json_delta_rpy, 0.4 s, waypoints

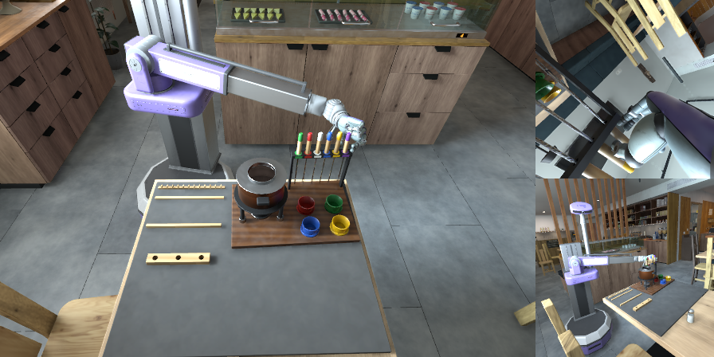R 361 819 219, 95 -27 13, 27 96 5, 24, tips 15 24 122, 24 63 123, 6 64 124, -8 29 71, -18 30 65. Base. Camera 1148 677 841, -68 -10 -72, -18 98 3

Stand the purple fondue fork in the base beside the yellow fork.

{"arm": {"position": {"x": 0.0, "y": 0.1, "z": 0.8}, "grip": 0.29, "thumb": {"thumb_x": 0.3, "thumb_y": 1.9, "thumb_z": 0.1}, "index": {"index_x": 0.0, "index_y": 4.3, "index_z": 0.1}, "middle": {"middle_x": 0.0, "middle_y": 4.3, "middle_z": -0.7}, "ring": {"ring_x": -1.1, "ring_y": 2.4, "ring_z": 6.0}, "little": {"little_x": 1.2, "little_y": 1.6, "little_z": 3.3}}, "base": {"forward": -0.1, "left": 0.1, "turn_left": 0.0}}
